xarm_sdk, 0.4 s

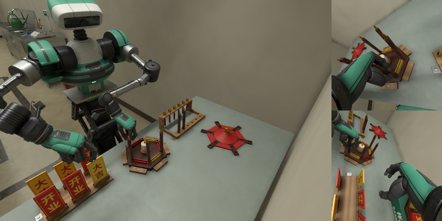R 539 -322 240, 0 1 -100, 56 83 1, 52, tips 15 13 124, 24 80 125, 6 81 125, -10 40 66, -22 39 59. L 435 -72 94, 1 -2 -100, -93 -36 -1, 7, tips 15 -34 124, 23 -54 124, 6 -57 124, -10 -43 56, -22 -42 51. Base. Camera 1018 -415 689, -57 61 -55, 73 68 -1
right.set_servo_cartesian([539.4, -321.9, 240.0, 179.6, -0.6, 145.7])
right.set_gripper_position(462)
right.move_thumb(14.7, 13.2, 124.3)
right.move_index(24.2, 80.2, 125.1)
right.move_middle(6.3, 80.5, 125.0)
right.move_ring(-9.9, 40.3, 65.8)
right.move_little(-21.7, 39.1, 59.1)
left.set_servo_cartesian([435.0, -72.0, 94.2, -179.6, -1.1, -69.0])
left.set_gripper_position(61)
left.move_thumb(15.1, -33.9, 123.7)
left.move_index(23.4, -54.1, 124.4)
left.move_middle(5.7, -57.4, 124.5)
left.move_ring(-10.3, -42.8, 56.0)
left.move_little(-22.1, -41.8, 50.9)
base.move(0.0, 0.0, 0.0)

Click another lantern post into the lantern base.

right.set_servo_cartesian([540.5, -322.0, 239.8, 179.6, -0.6, 145.7])
right.set_gripper_position(463)
right.move_thumb(15.1, 12.7, 124.2)
right.move_middle(6.3, 80.6, 124.9)
right.move_ring(-9.9, 40.5, 65.3)
right.move_little(-21.4, 39.1, 58.6)
left.set_servo_cartesian([434.3, -70.7, 79.7, -179.9, -0.8, -69.0])
left.set_gripper_position(0)
left.move_thumb(16.9, -51.8, 117.7)
left.move_index(22.3, -48.2, 122.3)
left.move_middle(5.7, -49.3, 121.3)
left.move_ring(-10.7, -42.3, 55.7)
left.move_little(-21.7, -41.7, 50.8)
base.move(0.0, 0.2, 0.0)
